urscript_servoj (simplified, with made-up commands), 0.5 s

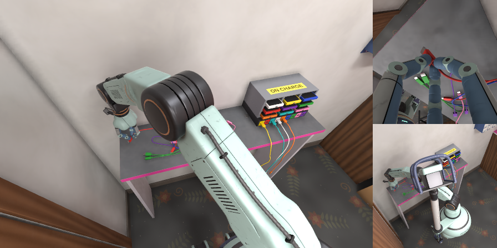R joints -29 47 66 -4 60 101, 536 309 919, -1 -1 -100, 35 -94 0, 3, tips 0 -15 149, 6 3 146, -5 3 146. Torso joints 278. Base. Head -15 50. Camera 47 190 1524, 62 -17 -77, -26 -97 0
servoj([-0.5132, 0.8272, 1.1579, -0.0782, 1.0486, 1.7656])
rq_move(250)
set_thumb([0.000, -0.015, 0.149])
set_index([0.006, 0.003, 0.146])
set_middle([-0.005, 0.003, 0.146])
set_torso([0.278])
set_base([0.000, 0.000, 0.0000])
set_head([-0.2634, 0.8733])

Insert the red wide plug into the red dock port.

servoj([-0.5981, 0.8366, 1.0404, -0.0829, 1.1630, 1.8436])
rq_move(253)
set_thumb([0.000, -0.013, 0.150])
set_index([-0.001, -0.005, 0.140])
set_middle([0.007, -0.003, 0.137])
